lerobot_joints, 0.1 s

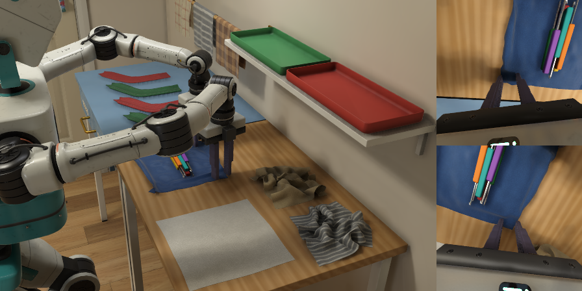R joints 100 11 -103 62 -76 85 -52, 563 -67 794, 0 0 -100, 98 21 0, 31. L joints 103 18 -108 63 -73 83 -35, 578 130 793, 0 0 -100, -98 -21 0, 34. Torso joints 197. Base. Camera 96 -1138 1554, 34 80 -50, 92 -39 0
{"right_j1.pos": 100.4, "right_j2.pos": 11.2, "right_j3.pos": -102.8, "right_j4.pos": 62.4, "right_j5.pos": -76.0, "right_j6.pos": 85.2, "right_j7.pos": -52.3, "right_grip.pos": 24, "left_j1.pos": 102.7, "left_j2.pos": 17.9, "left_j3.pos": -108.1, "left_j4.pos": 63.4, "left_j5.pos": -72.8, "left_j6.pos": 83.1, "left_j7.pos": -35.3, "left_grip.pos": 26, "t1.pos": 197.3, "forward.pos": 0.0, "left.pos": 0.0, "turn_left.pos": 0.0}

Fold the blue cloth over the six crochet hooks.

{"right_j1.pos": 100.2, "right_j2.pos": 11.1, "right_j3.pos": -102.9, "right_j4.pos": 62.3, "right_j5.pos": -76.1, "right_j6.pos": 85.1, "right_j7.pos": -52.3, "right_grip.pos": 24, "left_j1.pos": 102.4, "left_j2.pos": 17.8, "left_j3.pos": -108.2, "left_j4.pos": 63.3, "left_j5.pos": -72.9, "left_j6.pos": 82.9, "left_j7.pos": -35.3, "left_grip.pos": 26, "t1.pos": 197.2, "forward.pos": -0.1, "left.pos": 0.0, "turn_left.pos": 0.0}
